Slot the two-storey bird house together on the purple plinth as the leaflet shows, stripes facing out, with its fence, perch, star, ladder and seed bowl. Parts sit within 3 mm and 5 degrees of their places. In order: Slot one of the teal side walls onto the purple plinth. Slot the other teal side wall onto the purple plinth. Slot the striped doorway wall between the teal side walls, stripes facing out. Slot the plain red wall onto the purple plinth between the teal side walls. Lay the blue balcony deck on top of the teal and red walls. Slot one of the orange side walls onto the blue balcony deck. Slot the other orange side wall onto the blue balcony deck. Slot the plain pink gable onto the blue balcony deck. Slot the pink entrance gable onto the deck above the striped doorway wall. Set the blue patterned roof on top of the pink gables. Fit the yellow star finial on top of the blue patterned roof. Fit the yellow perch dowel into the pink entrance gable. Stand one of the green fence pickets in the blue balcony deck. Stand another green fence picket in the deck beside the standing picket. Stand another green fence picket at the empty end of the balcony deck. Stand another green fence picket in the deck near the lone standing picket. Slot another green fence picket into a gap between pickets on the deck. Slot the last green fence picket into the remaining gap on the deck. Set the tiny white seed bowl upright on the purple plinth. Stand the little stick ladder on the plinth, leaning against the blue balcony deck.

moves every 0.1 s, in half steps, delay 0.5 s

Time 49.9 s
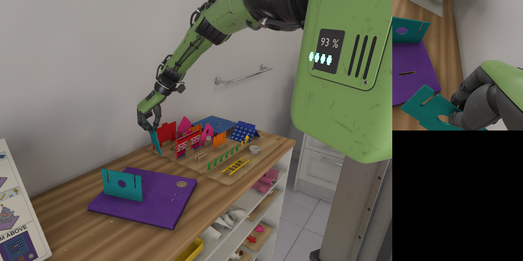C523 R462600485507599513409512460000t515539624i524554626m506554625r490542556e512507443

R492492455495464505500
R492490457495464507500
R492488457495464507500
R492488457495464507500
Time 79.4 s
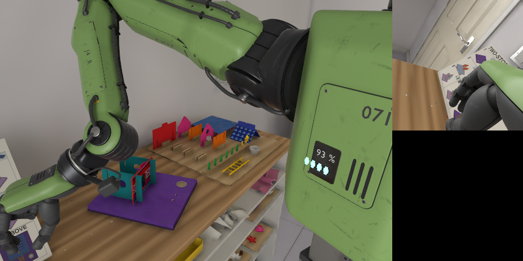C523 R434589333476597494409475465018t515530625i524563626m506564626r490540566e457494396

B500500538
B499500529
R500500502 B500500520
B500500511
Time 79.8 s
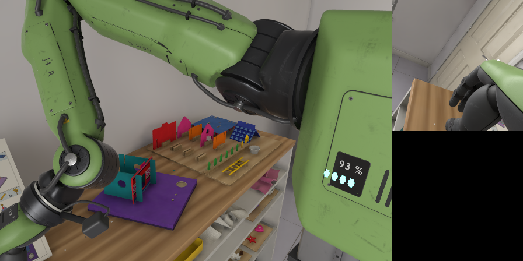C523 R436589308478597489418475448018t515530625i524563626m506564626r490540566e446494373

R498500502 B496500503
R498500502 B486500500
B471500499
B458500499
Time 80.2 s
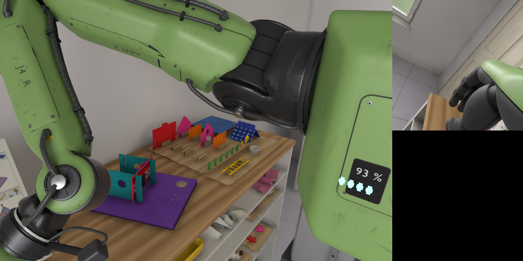C523 R440589294479597487424476440018t515530625i524563626m506564626r490540566e442494358

B448500499
R507494505 B442500500
B441500500
B446500500
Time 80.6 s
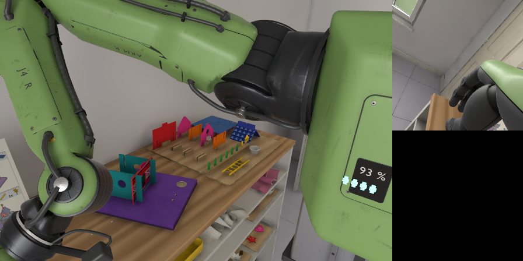C523 R441590295480597487425476439018t515530625i524563626m506564626r490540566e443495359

B455500500
B467500500
B482500500
B495500497
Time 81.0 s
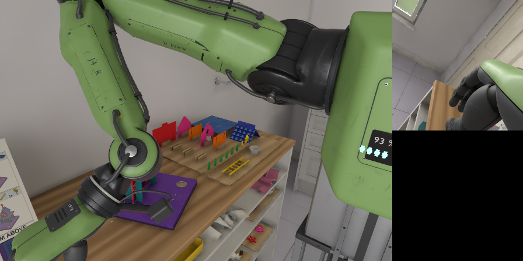C523 R456589315479597486425475439018t515530625i524563626m506564626r490540566e456495376

B500500489
B501500478
R501500504 B501500466
B500500455
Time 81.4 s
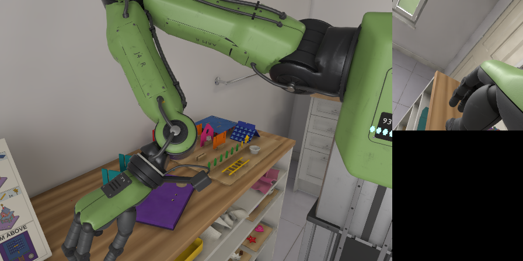C523 R467588329479597486425475439018t515530625i524563626m506564626r490540566e468495392

B500500446
B500500438
B500500432
R500500500 B500500427
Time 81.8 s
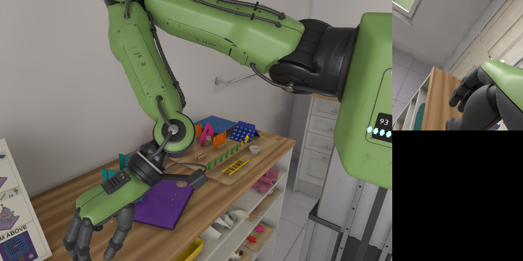C523 R465589333479597488422476442018t515530625i524563626m506564626r490540566e469495397

B500500423
R503498504500502500500 B500500421
B500500421
B500500422
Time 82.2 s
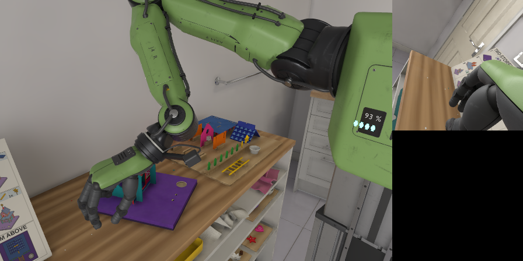C523 R462589356477597491414475456018t515530625i524563626m506564626r490540566e476495417

R500500498 B500500426
B500500432
B500500439
R500500498 B500500446
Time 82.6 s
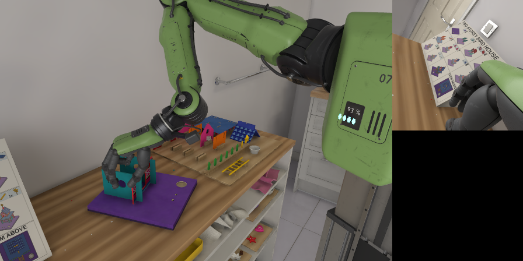C523 R463589387475597497406475478018t515530625i524563626m506564626r490540566e491495442

B500500456
B500500467
R498500498 B500500478
B500500489
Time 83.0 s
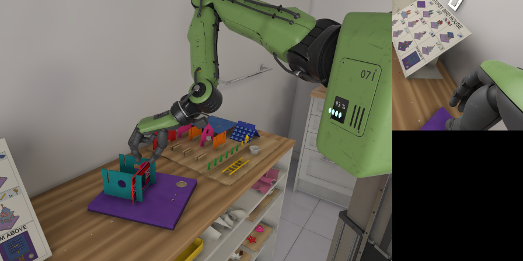C523 R471589414475597502403475499018t515530625i524563626m506564626r490540566e510495463

R497498496500498500500
hold
R500500498
hold
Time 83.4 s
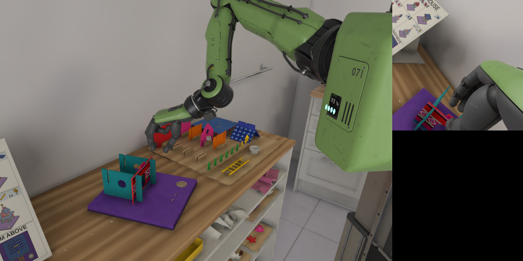C523 R478589429476597505404475511018t515530625i524563626m506564626r490540566e524495473

hold
R484512516498504500500
R464524535494508499500
R451534555492510497500
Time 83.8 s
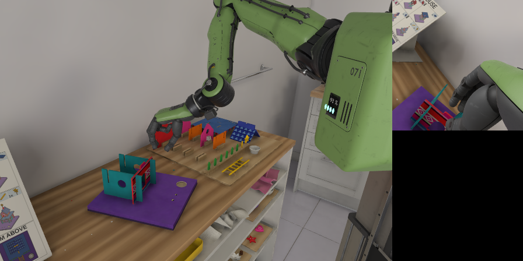C523 R478589429476597505404475511018t515530625i524563626m506564626r490540566e526495474

R445538572490512497500
R446536582490514497500
R453532587490514497500
R460528590490514497500
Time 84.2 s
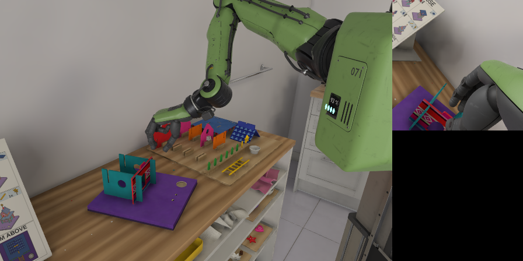C523 R476591432476597505404476513018t515530625i524563626m506564626r490540566e526495474

R464524594490514497500
R471520597492514499500
R479518600492514499500
R487516603492514497500
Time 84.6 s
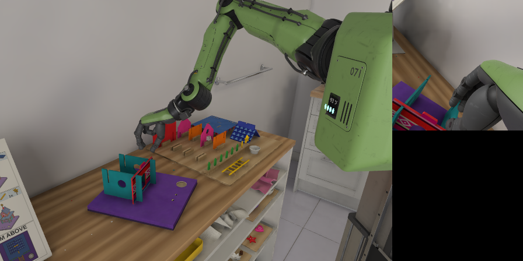C523 R464599447478598499405479524018t515530625i524563626m506564626r490540566e528499477

R494512604492514497500
R500508605492514499500
R506504602492514499500
R514502603492514499500
